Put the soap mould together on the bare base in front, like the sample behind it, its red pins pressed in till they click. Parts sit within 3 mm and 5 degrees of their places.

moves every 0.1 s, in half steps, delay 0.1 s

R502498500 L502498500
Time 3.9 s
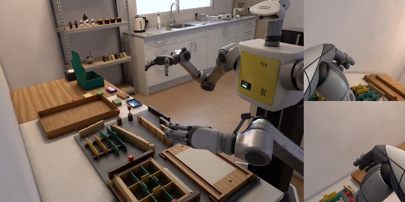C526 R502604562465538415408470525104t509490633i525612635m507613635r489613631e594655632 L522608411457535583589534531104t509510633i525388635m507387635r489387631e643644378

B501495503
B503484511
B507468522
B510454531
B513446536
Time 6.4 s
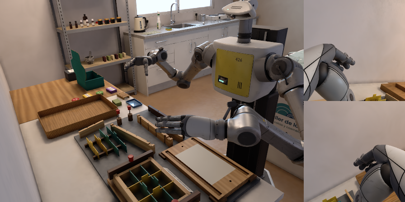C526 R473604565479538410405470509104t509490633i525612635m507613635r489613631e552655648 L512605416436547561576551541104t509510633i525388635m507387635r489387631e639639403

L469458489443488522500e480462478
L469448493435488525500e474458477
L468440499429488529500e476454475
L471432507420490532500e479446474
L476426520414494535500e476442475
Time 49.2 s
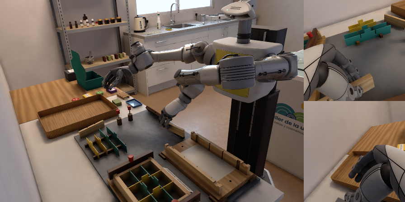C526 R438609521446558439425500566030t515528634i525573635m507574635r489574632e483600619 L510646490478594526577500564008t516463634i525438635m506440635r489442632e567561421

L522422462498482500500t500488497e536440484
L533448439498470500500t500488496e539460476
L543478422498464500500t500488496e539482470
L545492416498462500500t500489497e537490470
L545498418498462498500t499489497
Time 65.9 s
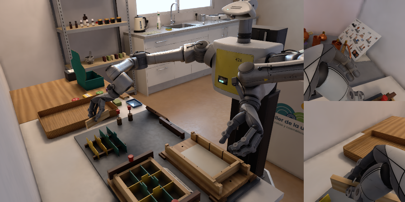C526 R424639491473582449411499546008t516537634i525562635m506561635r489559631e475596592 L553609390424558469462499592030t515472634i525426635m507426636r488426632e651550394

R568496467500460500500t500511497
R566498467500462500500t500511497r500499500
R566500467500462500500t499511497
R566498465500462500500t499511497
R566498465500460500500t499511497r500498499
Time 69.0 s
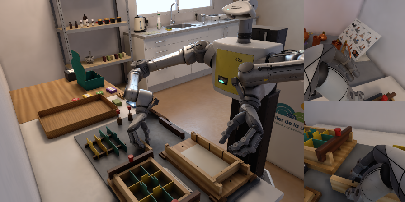C526 R484658460534582454423496436012t516535634i525564636m507563636r488561632e477608585 L553609390424558469462499592030t515472634i525426635m507426636r488426632e651550394

Rt499494500i500507500m500508500r500511500
Rt499496500
hold
hold
hold
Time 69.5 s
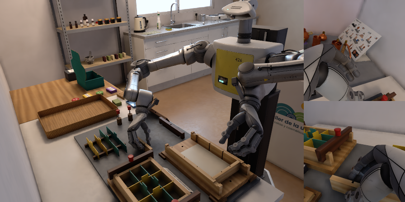C526 R484658460534582454423496436025t515530634i525571636m507571636r488572632e477608585 L553609390424558469462499592030t515472634i525426635m507426636r488426632e651550394

L493498511500506500500t500499500m500501500r501503500
L477496528500514500500t501494499i500503499m499502499e480492500
L457496546500524498500t500498500i500501500r500502500
L441496562500532496500t500499500m500501500
L432498569500538496500t500496499i500502500m500502500
L430498573500540496500t501491498i499505499m500503500
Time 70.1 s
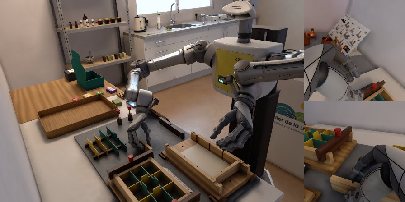C526 R484658460534582454423496436025t515530634i525571636m507571636r488572632e477608585 L543609400421559483479500598025t515469634i525428635m506428635r489429632e644548394

L430498573500540496500t500501500i499500500m501500500e452492501
L430496573500540496500i500499500m500500501e447490504
L430496571500540496500
L430496571498540496500
R502484500 L428500573498540496500m500500499
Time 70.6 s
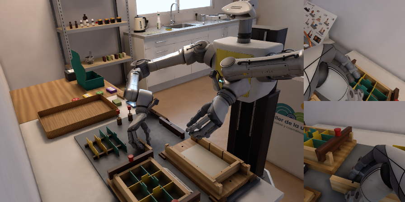C526 R484658460534582454423496436025t515530634i525571636m507571636r488572632e477608585 L525609419423563511513500599024t515469634i525429635m506429636r488429632e631547394

R502458500 L428504573498540496500e439500508
R500430504500502500500t500498500i500503500m500503500r500502500 L428510573500540498500e437502509
R497408508500504500500 L430516571498540498500e432506511
R490396517498510498500i500502500 L428524571498538498500
R483398530496518496500 L428530571498538496500
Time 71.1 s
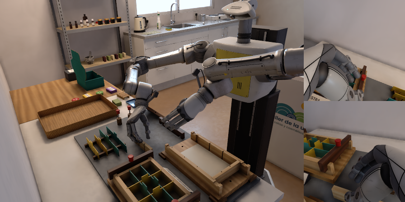C526 R483643460533582453421496438029t515528634i525574636m507574636r488574632e475598587 L506612438433566535546500589024t515469634i525429635m506429635r488429632e614548397

R473410545494526495500 L428540571498538496500
R466420555492532495500 L430546569498538498500e417526523
R464432558492536495500 L435558565498536500500e417532525
R464444558492536495500 L439568560498532500500
R464454558492536495500 L448580551498528498500
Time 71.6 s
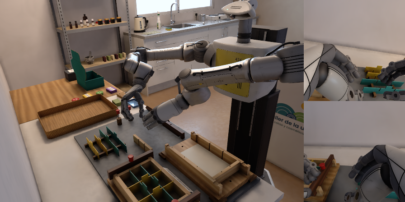C526 R474623472522578441408496461030t515528634i525574636m507574636r488574632e476588600 L489625457450568553572500569024t515469634i525429635m506429635r488429632e593554402

R464462558492536497500 L457588542498522500500
R464466558492536497500 L471588529498516500500
R464470556492536497500 L484576516
R466474557492536499500 L495552506500504502500
R466478555492536499500 L502524500500500502500
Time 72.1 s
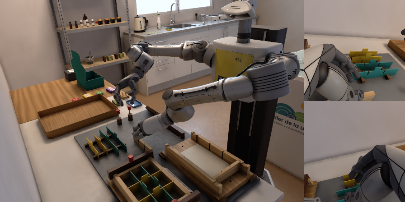C526 R463613487504572431400498492030t515528634i525574636m507574636r488574632e479584611 L480645465459570559582500557024t515469634i525429635m506429635r488429632e583569405

R466482555492536499500
R464486556492538501500
R464490556492538501500
R464492554492536501500
R466494553492536501500
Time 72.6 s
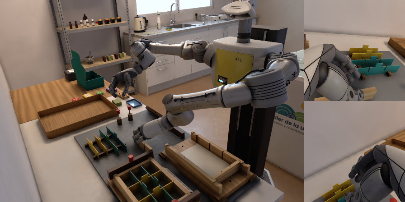C526 R452610501481566428403499525030t515528634i525574636m507574636r488574632e482582618 L480647465459570559582500557024t515469634i525429635m506429635r488429632e583571405

R466496553492538503500
R464498554492538503500
R464500552491536505500
R466500551493536505500
R471500547493534505500
